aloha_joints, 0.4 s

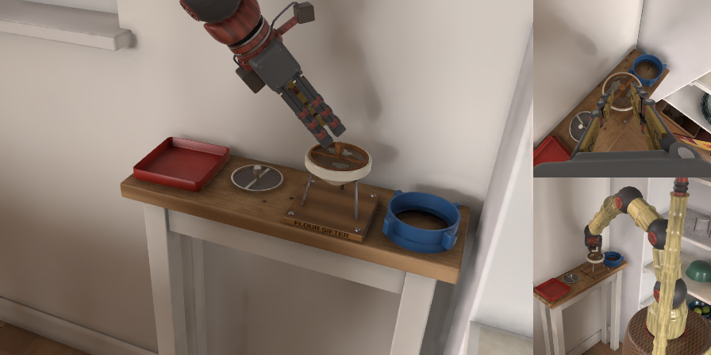R joints 24 19 47 72 -71 22 -82, 675 -397 174, 33 -54 -77, -85 -52 0, 36. Torso joints 274. Camera -123 -457 538, 85 15 -50, 19 -98 3
[0.423, 0.324, 0.825, 1.258, -1.240, 0.385, -1.440, 0.27, 0.274]

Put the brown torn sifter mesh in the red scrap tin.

[0.426, 0.338, 0.820, 1.250, -1.238, 0.383, -1.444, 0.27, 0.274]
